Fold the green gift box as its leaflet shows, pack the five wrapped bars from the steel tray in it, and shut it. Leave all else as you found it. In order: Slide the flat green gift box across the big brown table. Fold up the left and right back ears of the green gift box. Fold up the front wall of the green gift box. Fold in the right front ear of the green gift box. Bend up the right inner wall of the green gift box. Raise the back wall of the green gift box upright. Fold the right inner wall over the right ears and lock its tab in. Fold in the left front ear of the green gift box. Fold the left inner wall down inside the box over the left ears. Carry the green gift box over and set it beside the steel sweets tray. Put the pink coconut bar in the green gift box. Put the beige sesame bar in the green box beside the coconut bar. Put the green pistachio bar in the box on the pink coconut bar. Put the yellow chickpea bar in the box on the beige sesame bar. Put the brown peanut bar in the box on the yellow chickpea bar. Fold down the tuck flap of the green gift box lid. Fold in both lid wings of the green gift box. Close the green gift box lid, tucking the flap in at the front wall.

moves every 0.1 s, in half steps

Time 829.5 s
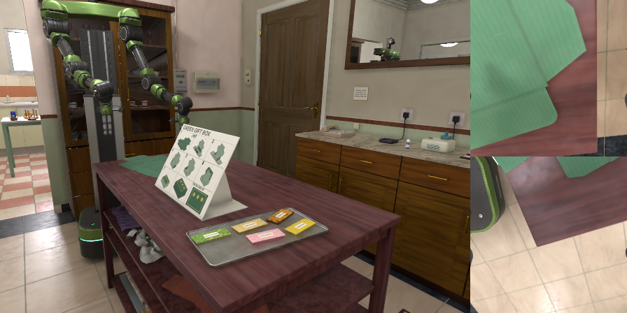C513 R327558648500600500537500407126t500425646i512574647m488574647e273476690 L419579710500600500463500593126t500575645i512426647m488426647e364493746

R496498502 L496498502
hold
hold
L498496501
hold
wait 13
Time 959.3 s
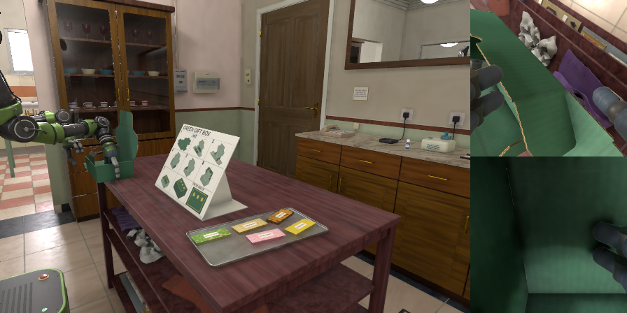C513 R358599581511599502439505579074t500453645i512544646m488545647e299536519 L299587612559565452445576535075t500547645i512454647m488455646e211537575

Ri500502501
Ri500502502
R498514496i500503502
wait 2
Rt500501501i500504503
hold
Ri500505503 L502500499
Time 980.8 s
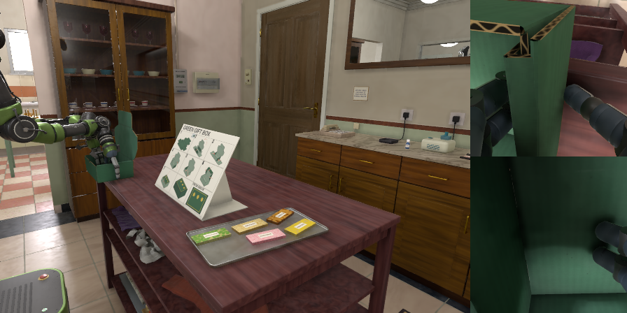C513 R358599581510599504438503578075t500454646i512547646m488545647e299536518 L324599619526596487447525581016t500521645i512487646m488489646e236539592

Lt500497501
Ri500506501
Lt500497501i500498500
Lt500497500m500499500
R500500500500500500500i500506502 L500500500t500497500
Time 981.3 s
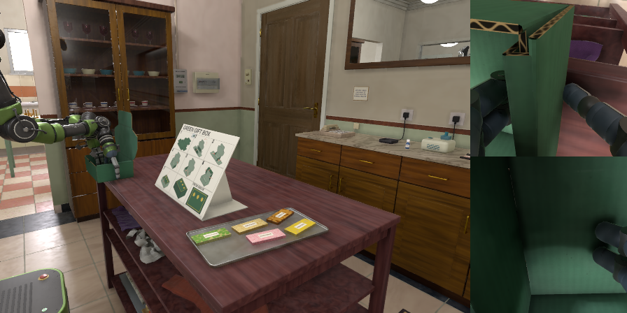C513 R358599581510599504438503578075t500454646i512546646m488545647e299536518 L324598619526596487447525581020t500520646i512483647m488482646e236539592

Lt500497499
Lt500497499
Ri500504500 Lt500497499
Ri500502500
hold
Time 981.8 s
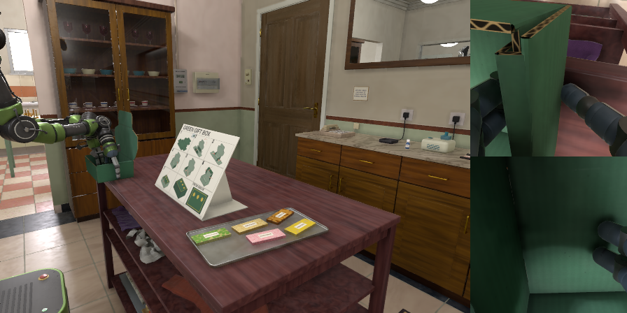C513 R359599581509600504438503578076t500454646i512548648m488545647e299536518 L324599620526596487447525581019t500518646i512482647m488482646e235539592

Ri500501500
Ri500501499
Ri500500499
Ri500504499 L498500496
Rt500503500i500500499m500497500 L500500496t500499499
Rt500506499i500497500m500495500
hold
Rt500507500i500495501m500495500 L499500498t500499500
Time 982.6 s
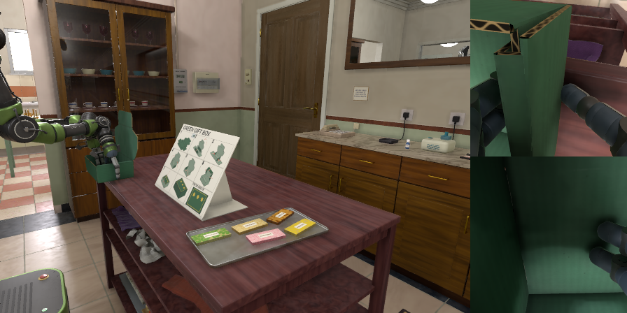C513 R358599581509599504438503578072t500455645i512548646m488541647e299536518 L324599619526596487447525581019t500518645i512482647m488482646e235539592

Rt500505500i500496500m500497500 Lt500499500
Rt500503500i500497500m500499500
R499500498 Lt500499500i500502500m500501500
R503486492t500510499i500493500m500495499 L497500499t500499500i500505500m500505500
R509468485t500511499i500492500m500494499 L494500502t500500499
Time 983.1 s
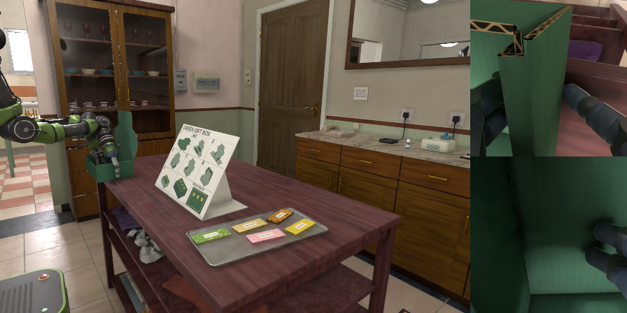C513 R359598580509599504438503578064t500459645i512543646m488537646e299536518 L324599619526596487447525581017t500519646i512485647m488484647e235539592

R515448478t500514498i500490499m500491499 L495500504t500500499i500505500m500505500
R516438476503500503500t500514498i500490499m500490499 Lt500501500i500505500m500505500
R514436477508502508500t500513498i500489499m500489499 Li500505500m500505500
R510456483508502508500t500496502i500497501m500502501 Li500500499m500505500
L497500499i500499500m500505500
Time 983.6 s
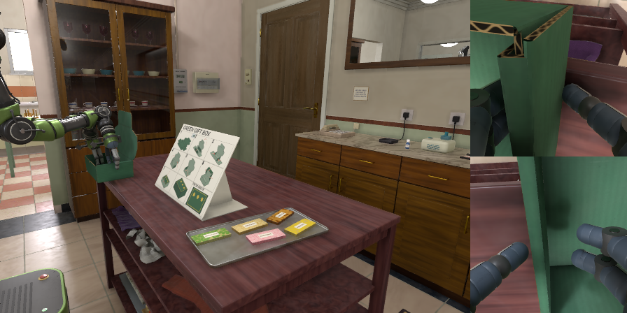C513 R362587576506600507439498579041t500472644i512532646m488528646e299537515 L324599620526596487447526581013t500520645i512489647m488490647e235539592

Lt500496499i500504499m500503499
Lt500485494i500513495m500510495
R499498498t500499500 Lt500475488i500521490m500518490
R500486496504502505500 Lt500473486i500521489m500520489
R500472491510502509500 L498498501t500476488m500519490
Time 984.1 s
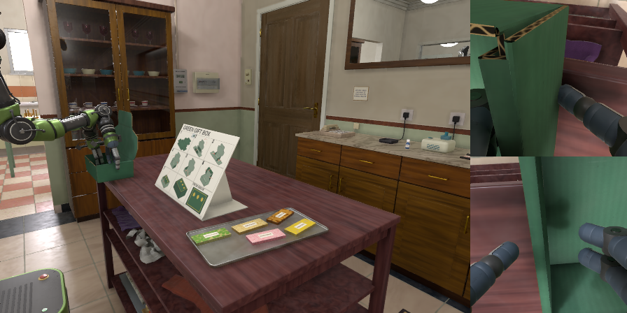C513 R362586576505600508439497579050t500466646i512533647m488532646e299537515 L324599620526596487447525581004t500514643i512493645m488494645e235539592

R504454485518504516500 Lt500478489i500519491
R509442476522504521500
R515450465519504518500
R519470454
R518496457504500505500 L499500498507498506500
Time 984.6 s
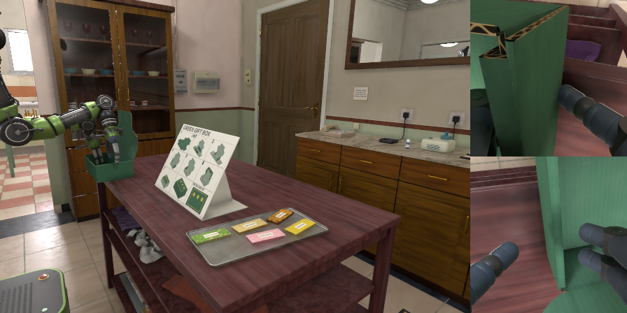C513 R365576570494598521442480579050t500466646i512533647m488532646e300537511 L324599620526596487447525581003t500514643i512494645m488494645e235539592

R513510466 L501500497516498511500
R506514480 L502500495522496515500
L502500495522496515500
L500500496516498511500
hold
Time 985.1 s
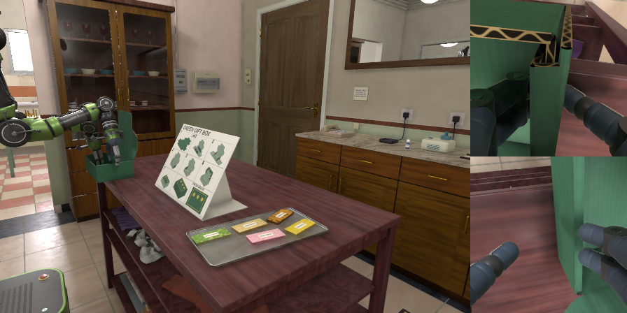C513 R366578567493598521442479579050t500466646i512533647m488532646e300538509 L324599620517599500444510582003t500515643i512494645m488495645e239539592

L497500499503500503500
hold
hold
hold
L500498500
hold
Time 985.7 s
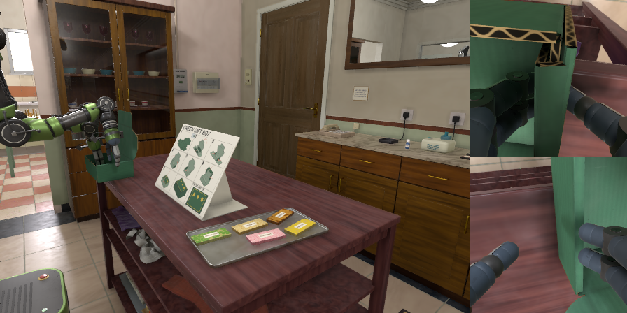C513 R366578567493598521442479579050t500466646i512533647m488532646e300538509 L324599620516599501443509582003t500515644i512495645m488495645e239539592

R501502502500498500500
R501508508500494500500
R502514510500492500500
R502520510
R501524506 Lm500516492
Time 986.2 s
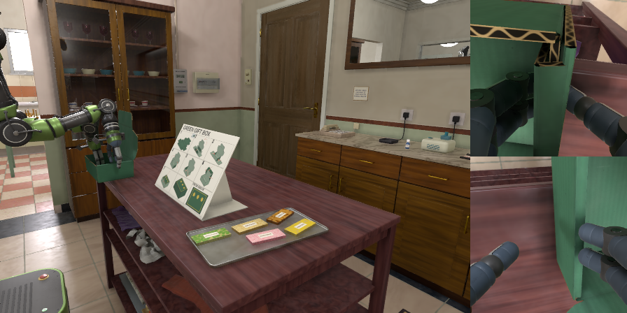C513 R367581568492598520439479577050t500466646i512533647m488532646e300538510 L324599620516599501443509582003t500515644i512495645m488495645e240539592

R499524503
R498522501
hold
hold
Ri500499502
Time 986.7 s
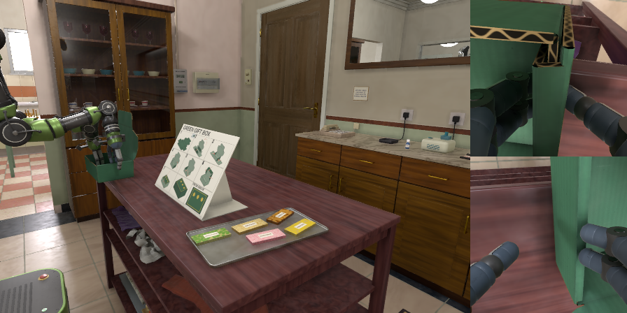C513 R367582569492597522439478576050t500466646i512534645m488533646e300538510 L324599620516599501443509582003t500515644i512494645m488495645e240539592

R499516498497500497500
Ri500498503
R499514498t500504500m500498501 Lt500479490i500516492m500514493
R499496498503502501500t500512500i500489502m500489501 Lt500485494i500512495m500510496
R497472499508502508500t500512500i500489501 Lt500489496i500508497m500506498
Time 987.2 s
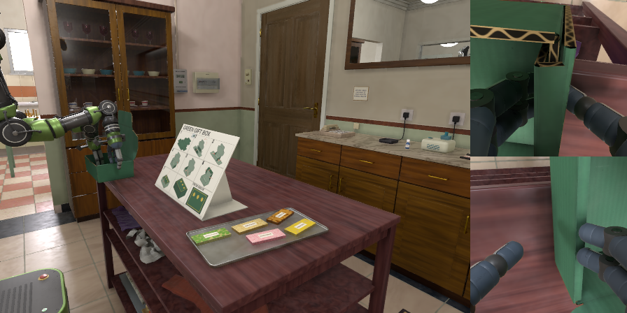C513 R367582569491597523439477576045t500470646i512533646m488531647e300538510 L324599620516599501443509582004t500515644i512494645m488495645e240539592

R494450507515504513500t500511500i500488501m500496500 Lt500492498i500506498m500504499
R491434519521504517500i500500499m500503499 L497498499t500494498i500504498m500503499
R477442547527504521500t500503499i500498499m500496499 Lt500495499i500503499m500502500
R463460575530502524500t500501500i500496500m500496500 Lt500496499i500503499m500501500
R453478597532502528500i500495500 Lt500497499i500502499m500501500
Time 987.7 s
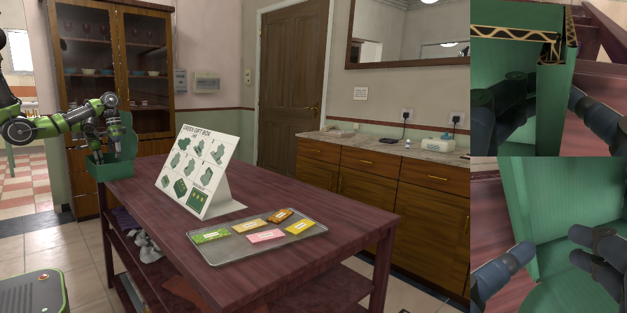C513 R362572578478589540446455571026t500481645i512523647m488524647e304537512 L324599620516599501443508582006t500516645i512493646m488493646e239539592

R450486607532504528500i500496500m500495500 Lm500501499
R451490608532504528500t500501500i500499500m500499500 Li500502499m500500499
R449490607532504528500t500505498i500497499m500496499 Lt500496499i500503500m500502500
R450492605532504528500t500501500i500499500m500499500 Li500503499m500502500
R449492603531504526500t500503499i500497499m500496499 Lt500497499m500502500
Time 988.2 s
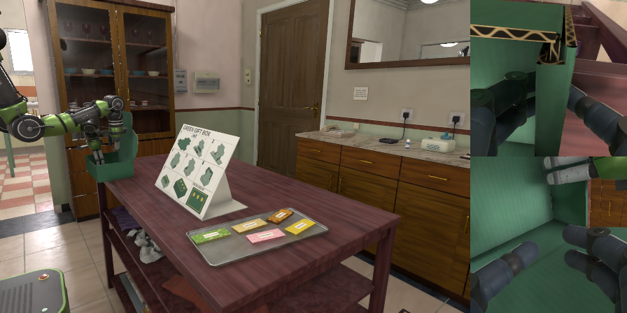C513 R353569600464573557458432560020t500483645i512520646m488520646e307535517 L324599620516599501443508582006t500516645i512493646m488493646e240539591

R451500593525502522500t500502499
R453508582517502514500t500498500i500498500m500498500 Li500503499
R457516567t500497501
R459520557i500500501
R460524548503500501500
